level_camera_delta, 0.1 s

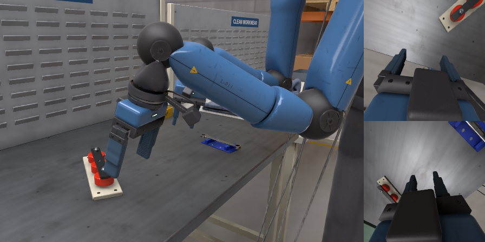R 10 274 919, -19 97 18, 98 18 4, 44. L -95 240 548, -27 95 13, 45 1 89, 90. Base. Camera 391, 1 28 96, 100 -2 0

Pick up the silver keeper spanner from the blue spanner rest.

R547500515509477498500 L481521531503523500500 B500500500
